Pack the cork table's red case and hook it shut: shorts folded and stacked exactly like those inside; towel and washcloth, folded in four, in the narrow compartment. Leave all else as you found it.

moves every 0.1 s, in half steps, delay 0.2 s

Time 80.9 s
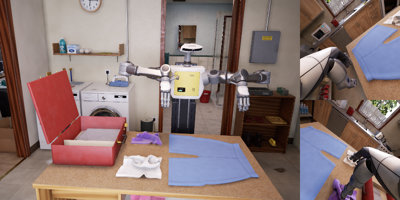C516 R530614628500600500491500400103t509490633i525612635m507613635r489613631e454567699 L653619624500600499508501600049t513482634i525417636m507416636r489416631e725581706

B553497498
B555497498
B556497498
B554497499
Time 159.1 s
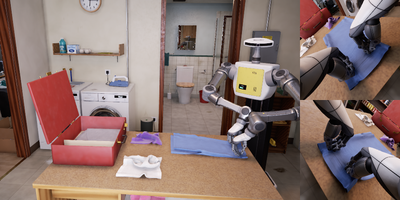C516 R648680610515599499406514470000t519554631i527559636m506553633r489558631e618610693 L644680583515599500592486463000t517458634i525441635m506441634r489440631e744608584

R501502504498500506500t499495501i498501499r500502500 L500500500502500507500t499505501i500493501
R501500504498500506500t499492500i498506499m500510501r500505500 L501500502503500505500t499509500i500490501m500488502r500494500
R499500504498500506500t499493501i499506500m501509502r500503500 L501500502501500504500t499507500m500491502r500497500
R499500502498500506500t498489501i500509501m501511502r500506500 L499500502501500504500t499509500i501491501m500489502r500495500
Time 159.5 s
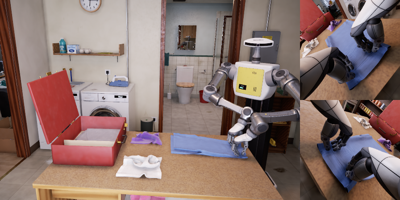C516 R648680610510599498405509469002t517542634i523560634m506561634r489561631e619611693 L645680583510599502592491463012t516464634i524435635m507434634r489435631e746608584

Rt498487500i501511501m500513501r500508500 L499502502501500504500i501489500m500487501r500493500
R499500502499500502500t497484499i501514500m500516500r500510500 Lt499506500i501486500m500485500r500490500
R499500504499500502500t497483499i501516500m500517500r500510500 L499500504501500502500t499507500i500484499m499483500r500490500
R501492504498500508500t497483499i501516500m500516500r500510500 L499492504502500507500t499509500i500484499m499482500r500489500
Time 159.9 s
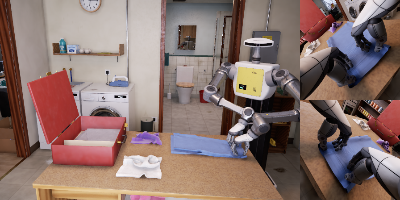C516 R648680610507600497405506469025t515530634i523571634m507573635r489570631e619611692 L645680583507600502593494463032t515473634i524424635m507424635r489427631e748609585

R501484502496500513500t498484498i501515499m500516499r500510500 L501484502505500512500t498509500i500486499m499483500r500490500
R503478503496500515500t498486498i501506501m499513499r500509500 L504478501506500514500i500495501r500494500
R505476504494500515500t500499500i501500501m500503500r500505500e508484488 L504474499506500514500i500505502m501504501
R505476504494500515500t501518501i500490501m500493501r500501500 L504476501506500516500i500508501m501511501
